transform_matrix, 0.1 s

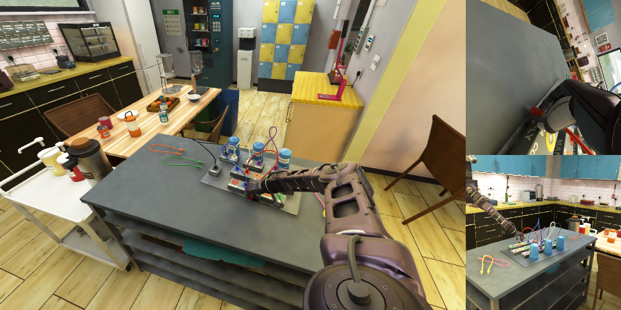R 501 -443 34, 30 -21 -93, 71 70 7, 6, tips 14 26 104, 13 52 106, 6 37 63, -8 34 56, -18 33 50. Base. Head -37 38. Camera 120 -55 685, 63 -47 -62, -60 -80 0
matrix: -0.640 0.708 0.299 0.501 0.680 0.703 -0.207 -0.443 -0.357 0.071 -0.931 0.034; gripper: 0.006; thumb: 0.014 0.026 0.104; index: 0.013 0.052 0.106; middle: 0.006 0.037 0.063; ring: -0.008 0.034 0.056; little: -0.018 0.033 0.050
base: 0.000 0.000 0.000
head: -0.642 0.663

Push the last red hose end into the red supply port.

matrix: -0.641 0.707 0.299 0.501 0.680 0.704 -0.207 -0.443 -0.357 0.071 -0.931 0.035; gripper: 0.000; thumb: 0.012 0.029 0.104; index: 0.013 0.049 0.106; ring: -0.008 0.034 0.055
head: -0.644 0.663
